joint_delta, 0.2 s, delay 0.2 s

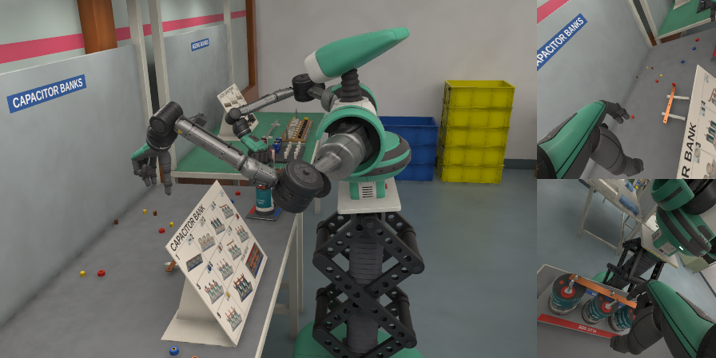R joints 110 57 -114 101 128 -94 -121, 377 -234 165, 1 1 -100, -94 35 0, 46, tips 15 6 125, 15 91 126, 6 44 74, -10 40 66, -21 39 60. L joints 74 69 -36 81 96 -89 -31, 519 418 345, 0 0 -100, -76 65 -1, 73, tips 15 -3 125, 24 -91 126, 6 -91 126, -10 -40 66, -21 -39 59. Torso joints 264. Base. Camera 58 1493 784, 15 -92 -36, -99 -15 -3

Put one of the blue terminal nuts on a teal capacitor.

R457419509325552553548479t500513500i500485500m500500500r500500500l499500500 L499500500500500500500499t500500500m500500500r500500500l499500499 B500500500
